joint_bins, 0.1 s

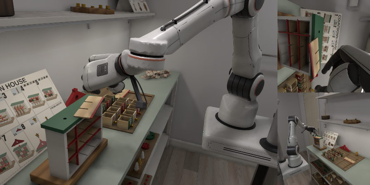R joints -57 23 93 -88 88 15, 542 329 1143, 22 -77 -59, 94 33 -8, 23, tips 21 35 176, 21 98 178, 9 62 105, -14 57 94, -30 55 84. Torso joints 568. Base. Camera 232 948 1427, 27 -88 -38, -94 -32 7

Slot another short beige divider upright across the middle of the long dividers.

124 124 140 124 117 109 43 128 128 128 128 128 128 128 128 128 128 128 128 128 128 128 128 128 128 128
